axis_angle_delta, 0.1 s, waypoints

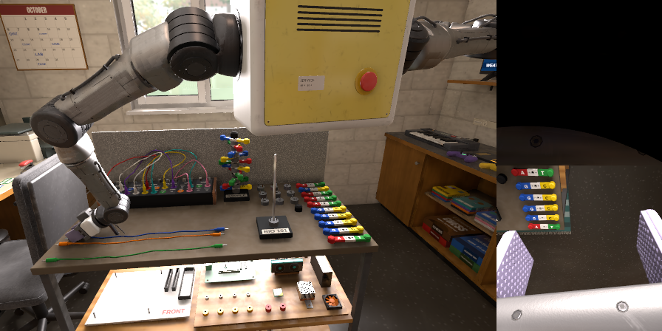R 366 -420 471, 0 0 -100, 0 -100 0, 94. L 322 652 22, 15 86 -49, -99 17 0, 25. Camera -514 268 528, 91 -23 -36, -25 -97 -1

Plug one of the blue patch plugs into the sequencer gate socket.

right position: 0.0 0.0 0.0; rotation: -0.03 0.00 -1.00 0.5
left position: 0.0 0.0 -0.2; rotation: -0.85 -0.19 0.49 0.7; gripper: 0.0
